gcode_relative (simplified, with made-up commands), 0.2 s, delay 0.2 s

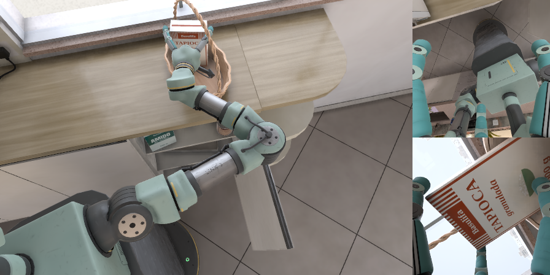R 498 -589 1218, 83 -49 -28, 32 82 -48, 142, tips 0 -83 146, 71 41 146, -74 43 145. L 314 -19 1572, 0 0 -100, 0 -100 0, 142, tips 0 82 147, 71 -41 147, -71 -41 147. Camera -118 -344 1956, 35 -16 -92, -47 -88 -2

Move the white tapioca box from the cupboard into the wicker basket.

T1 G91 G1 X2.3 Y5.4 Z7.2 A-0.4 B-1.0 C2.0 S142.1
